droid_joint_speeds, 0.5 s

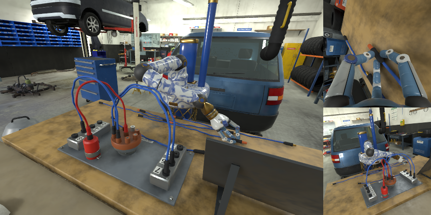R joints 20 92 65 122 44 -24 39, 343 408 18, 0 77 -64, -1 -64 -77, 17, tips 0 -15 146, 15 7 147, -15 7 147. Torso joints 584. Base. Camera 1044 318 432, -84 -37 -39, -42 91 3

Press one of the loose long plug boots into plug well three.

[0.00, 0.02, -0.01, -0.01, -0.02, 0.00, 0.00, 1.00, 0.000, 0.019, -0.015, -0.025, -0.013, -0.020, 0.026, -0.015, -0.019, 0.000, 0.000, 0.000, 0.000]
